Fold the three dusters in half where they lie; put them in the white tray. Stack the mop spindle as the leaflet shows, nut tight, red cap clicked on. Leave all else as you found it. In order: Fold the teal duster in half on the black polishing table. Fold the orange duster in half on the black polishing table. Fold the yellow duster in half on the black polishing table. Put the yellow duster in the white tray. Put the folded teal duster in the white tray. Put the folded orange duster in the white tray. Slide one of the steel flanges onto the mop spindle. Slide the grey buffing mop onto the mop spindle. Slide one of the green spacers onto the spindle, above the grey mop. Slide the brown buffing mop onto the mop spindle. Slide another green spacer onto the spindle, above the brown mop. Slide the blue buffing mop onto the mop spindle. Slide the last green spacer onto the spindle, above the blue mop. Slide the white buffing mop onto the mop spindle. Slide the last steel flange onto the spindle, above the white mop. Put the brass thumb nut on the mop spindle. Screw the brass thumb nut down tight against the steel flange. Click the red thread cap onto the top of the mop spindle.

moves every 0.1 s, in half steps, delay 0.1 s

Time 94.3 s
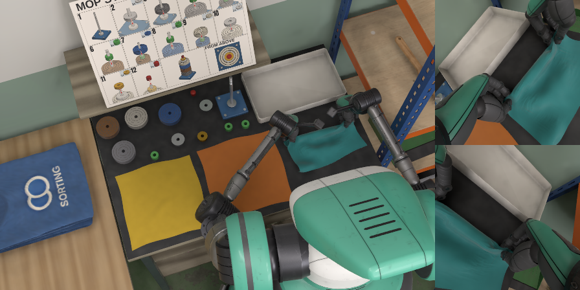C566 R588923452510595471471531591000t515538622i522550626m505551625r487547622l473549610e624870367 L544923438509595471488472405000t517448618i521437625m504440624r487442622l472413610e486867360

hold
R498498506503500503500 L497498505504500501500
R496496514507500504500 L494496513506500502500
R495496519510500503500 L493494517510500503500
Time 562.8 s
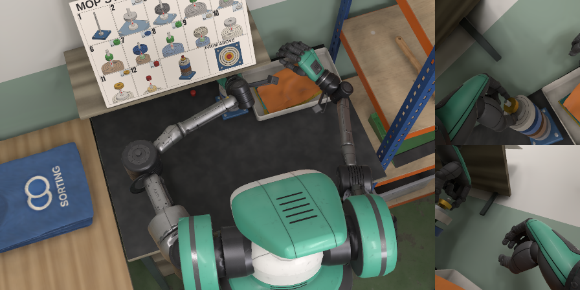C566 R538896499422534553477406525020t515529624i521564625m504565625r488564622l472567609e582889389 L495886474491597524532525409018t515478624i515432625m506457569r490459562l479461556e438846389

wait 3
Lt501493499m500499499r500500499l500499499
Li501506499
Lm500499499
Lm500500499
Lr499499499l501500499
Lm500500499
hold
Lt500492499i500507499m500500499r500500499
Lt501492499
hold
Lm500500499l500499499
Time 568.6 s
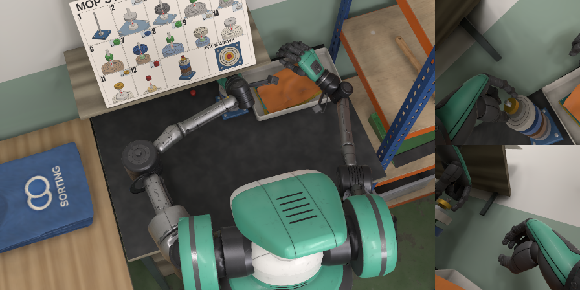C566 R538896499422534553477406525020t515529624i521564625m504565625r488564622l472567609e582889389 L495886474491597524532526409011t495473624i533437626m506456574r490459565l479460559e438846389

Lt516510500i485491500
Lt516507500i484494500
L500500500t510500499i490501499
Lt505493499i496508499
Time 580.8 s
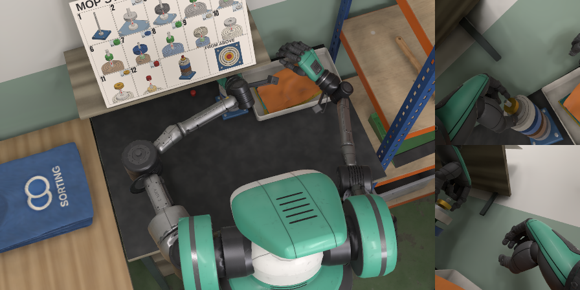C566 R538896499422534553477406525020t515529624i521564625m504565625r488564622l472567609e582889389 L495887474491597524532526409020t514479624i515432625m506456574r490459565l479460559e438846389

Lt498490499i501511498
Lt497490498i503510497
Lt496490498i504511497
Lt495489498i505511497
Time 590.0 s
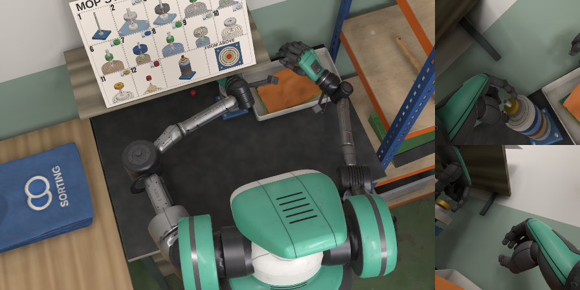C566 R538896499422534553477406525020t515529624i521564625m504565625r488564622l472567609e582889389 L495887474491597524532526409014t497475625i532435626m506456574r490459565l479460559e438846389

Lt517508500i483493500
Lt513503500i488498500
Lt507495499i494505499
Lt503489498i499511498
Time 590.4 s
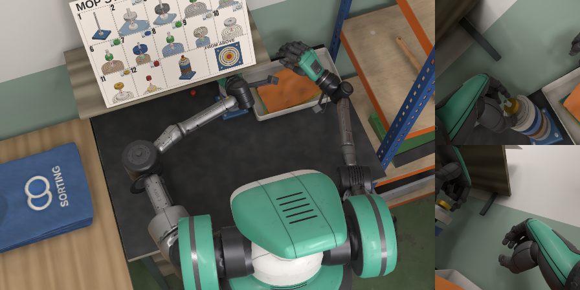C566 R538896499422534553477406525020t515529624i521564625m504565625r488564622l472567609e582889389 L495887474491597524532526409023t514481625i515430626m506456574r490459565l479460559e438846389

Lt502487498i501513498
Lt499490499
Lt498490499i503510498
Lt496490498i504510497
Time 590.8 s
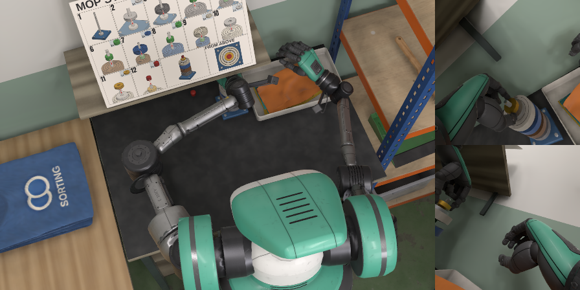C566 R538896499422534553477406525020t515529624i521564625m504565625r488564622l472567609e582889389 L495887474491597524532525409017t513477624i516433626m506456574r490459565l479460559e438846389

Lt495489498i505511497
L500502500t494488498i505512497
Lt495486499i505513497
Lt496486499i504514497
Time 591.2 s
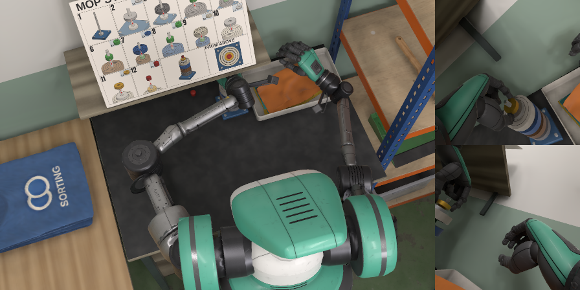C566 R538896499422534553477406525020t515529624i521564625m504565625r488564622l472567609e582889389 L495887474491597524533525409014t505474624i525435626m506456574r490459565l479460559e438846389

Lt498486499i502514497
Lt500487499
Lt495500500i503501500
Lt494503500i503498500
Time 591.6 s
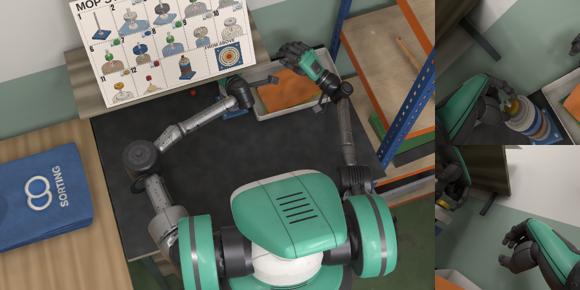C566 R538896499422534553477406525020t515529624i521564625m504565625r488564622l472567609e582889389 L495887475491597524533526409006t498469624i531440626m506456574r490459565l479460559e438846389

Lt496505500i503497500
Lt503507500i498494500
Lt511509500i490491500
Lt517509500i484492500
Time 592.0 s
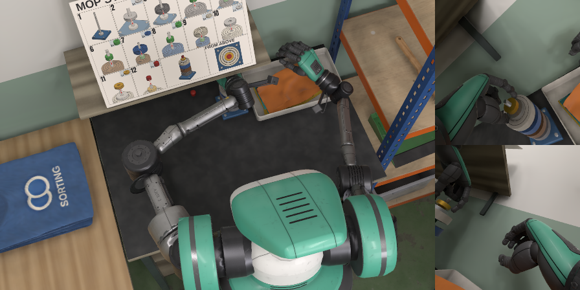C566 R538896499422534553477406525020t515529624i521564625m504565625r488564622l472567609e582889389 L495887474491597524532526409017t500476625i529433626m506456574r490459565l479460559e438846389

Lt515505500i485496500
Lt510498500i492502500
Lt505491499i498509499
Lt502487498i500513498
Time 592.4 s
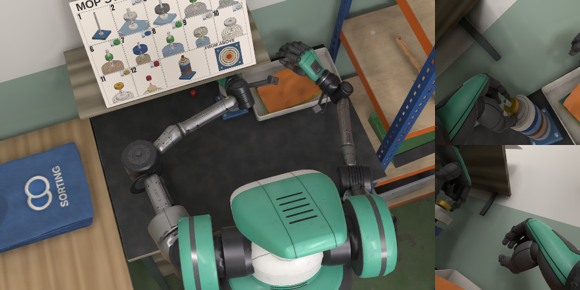C566 R538896499422534553477406525020t515529624i521564625m504565625r488564622l472567609e582889389 L495887474491597524532526409021t514480625i516432626m506456574r490459565l479460559e438846389

Lt499488498i501511498
Lt498490498i502510497
Lt497490498i504510497
Lt496489498i505511497
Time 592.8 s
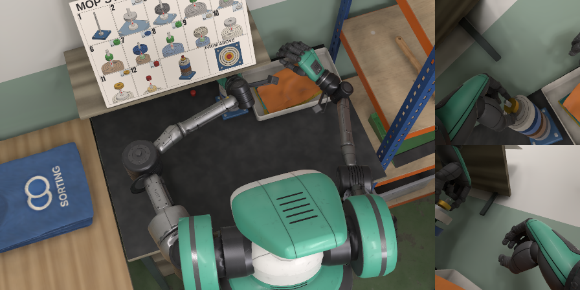C566 R538896499422534553477406525020t515529624i521564625m504565625r488564622l472567609e582889389 L495887474491597524532525409017t513476624i517433625m506456574r490459565l479460559e438846389

Lt494488499i505512498
Lt494487499i505513497
Lt495486499i504514497
Lt497486499i502514497
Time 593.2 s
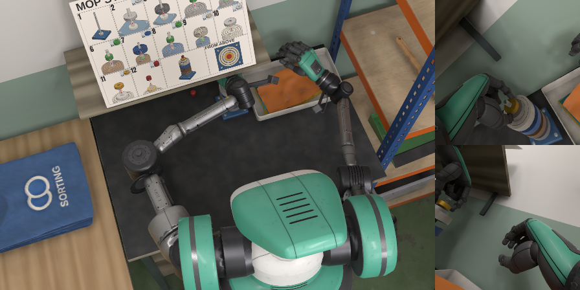C566 R538896499422534553477406525020t515529624i521564625m504565625r488564622l472567609e582889389 L495887474491597524533525409012t503473625i527436626m506456574r490459565l479460559e438846389

Lt500487499i500513497
Lt496499500i503503500
Lt495502500i504499500
Lt495503500i503497500
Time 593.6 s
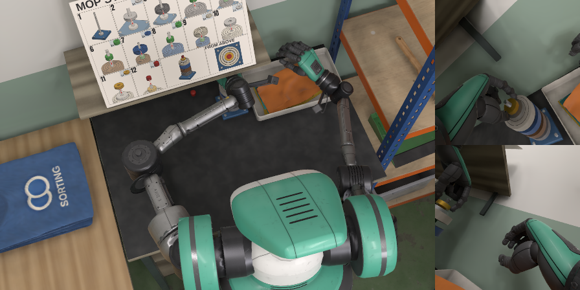C566 R538896499422534553477406525020t515529624i521564625m504565625r488564622l472567609e582889389 L495887474491597524533526409008t497470625i532439626m506456574r490459565l479460559e438846389

Lt500505500i500495500
Lt508508500i493492500
Lt515510500i486492500
Lt517508500i484494500
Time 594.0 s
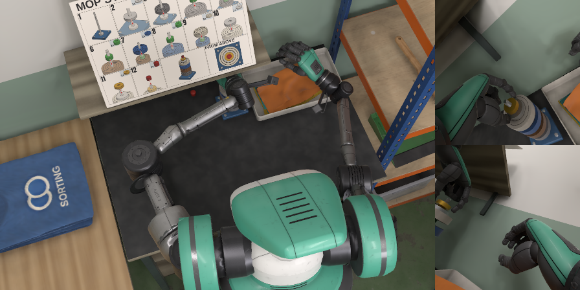C566 R538896499422534553477406525020t515529624i521564625m504565625r488564622l472567609e582889389 L495887474491597524532526409020t503478625i526431626m506456574r490459565l479460559e438846389

Lt512502500i489500500
Lt506494499i495506499
Lt502488498i499512498
Lt502486498i501512498
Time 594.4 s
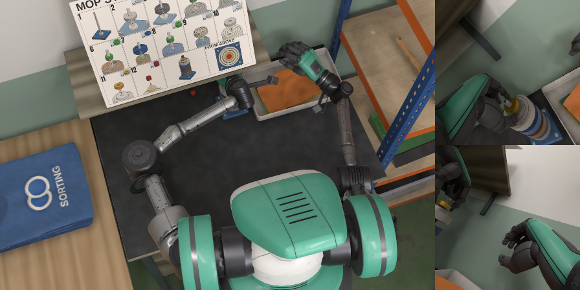C566 R538896499422534553477406525020t515529624i521564625m504565625r488564622l472567609e582889389 L495887474491597524532526409018t514478624i515433626m506456574r490459565l479460559e438846389

Lt498490499i502511498
Lt497490499i503510498
Lt496490498i504511497
Lt495489498i505511497
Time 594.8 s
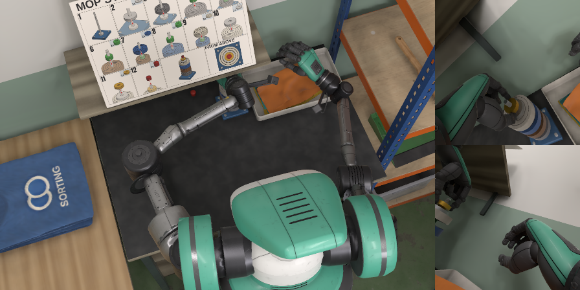C566 R538896499422534553477406525020t515529624i521564625m504565625r488564622l472567609e582889389 L495887474491597524533525409017t512476625i517433626m506456574r490459565l479460559e438846389

Lt495488499i506512497
Lt495487499i505513497
Lt496486499i503513497
Li501513497
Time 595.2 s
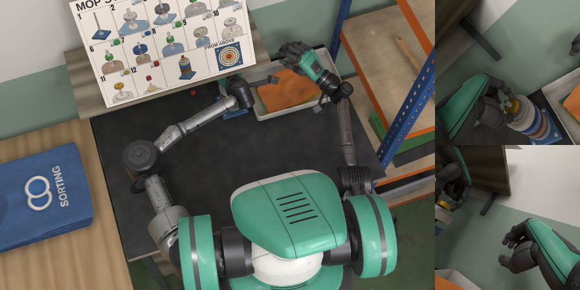C566 R538896499422534553477406525020t515529624i521564625m504565625r488564622l472567609e582889389 L495887474491597524533525409011t503472625i527436626m506456574r490459565l479460559e438846389

Lt500488499i499513497
Lt496501500i504501500
Lt495504500i505498500
Lt497505500i502496500
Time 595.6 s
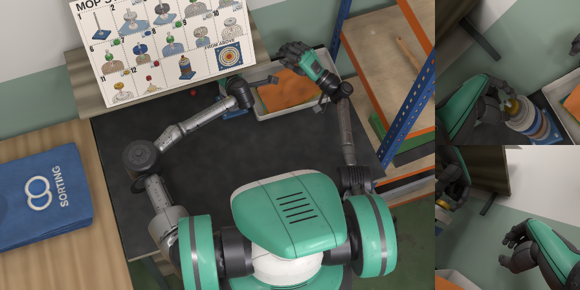C566 R538896499422534553477406525020t515529624i521564625m504565625r488564622l472567609e582889389 L495887474491597524533525409009t497472625i533438626m506456574r490459565l479460559e438846389

Lt504507500i496493500
Lt512508500i488492500
Lt516508500i484493500
Lt513504500i487498500
